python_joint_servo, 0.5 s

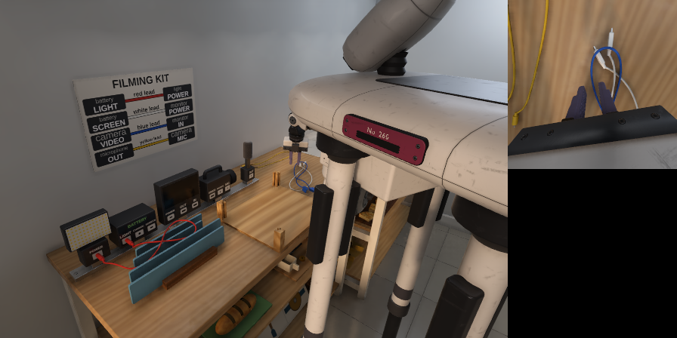R joints 60 88 -83 80 80 -92 55, 824 -229 41, 11 -8 -99, -60 -80 -1, 24. Torso joints 549. Base. Camera -280 520 606, 82 -40 -42, -43 -90 1
arm.servo_j([1.052, 1.535, -1.443, 1.391, 1.400, -1.606, 0.968])
arm.gripper.move(0.024)
torso.move(0.549)
base.move(0.000, 0.000, 0.000)

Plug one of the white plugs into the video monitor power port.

arm.servo_j([1.060, 1.524, -1.448, 1.414, 1.392, -1.604, 0.987])
